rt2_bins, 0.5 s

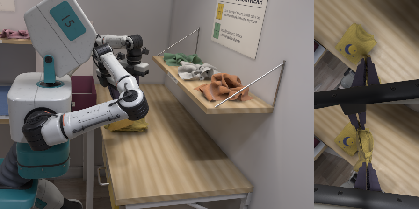R 340 68 1011, 29 29 -91, 50 -86 -12, 4. L 432 168 1011, 8 13 -99, 74 -67 -2, 6. Base. Camera 143 -1171 1504, 27 89 -36, 96 -26 9

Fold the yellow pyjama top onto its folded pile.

0 125 159 130 124 129 173 251 102 176 130 122 131 176 247 128 128 128
